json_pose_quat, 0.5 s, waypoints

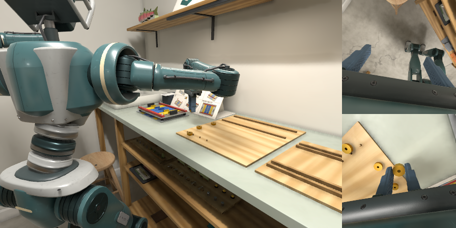R 432 -357 92, -1 0 -100, 86 51 0, 24. L 365 370 236, 0 0 -100, 0 -100 0, 110. Base. Camera -458 -530 327, 92 29 -28, 29 -96 -3
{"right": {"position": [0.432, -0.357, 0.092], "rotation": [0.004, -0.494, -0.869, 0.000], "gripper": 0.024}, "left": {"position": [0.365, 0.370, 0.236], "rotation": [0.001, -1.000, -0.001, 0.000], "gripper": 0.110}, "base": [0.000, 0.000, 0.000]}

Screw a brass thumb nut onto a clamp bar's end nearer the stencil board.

{"right": {"position": [0.564, -0.295, 0.089], "rotation": [0.000, -0.162, -0.987, 0.000], "gripper": 0.015}, "left": {"rotation": [0.000, -1.000, -0.001, 0.000]}}
